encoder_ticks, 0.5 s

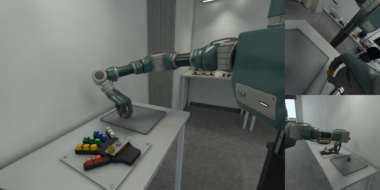R joints 82 48 -92 71 115 -108 -133, 491 -274 93, -3 2 -100, -93 35 3, 17, tips 15 30 124, 24 62 126, 6 62 125, -10 43 56, -22 42 51. Torso joints 723. Base. Camera 385 355 407, 2 -95 -31, -100 -1 -3
2979,2595,1004,2860,3355,815,530,17,15,30,124,24,62,126,6,62,125,-10,43,56,-22,42,51,723,0,0,2048

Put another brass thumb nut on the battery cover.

3088,2436,826,2975,3319,813,321,2,17,51,117,22,51,122,6,53,122,-10,43,55,-21,41,51,722,0,0,2048
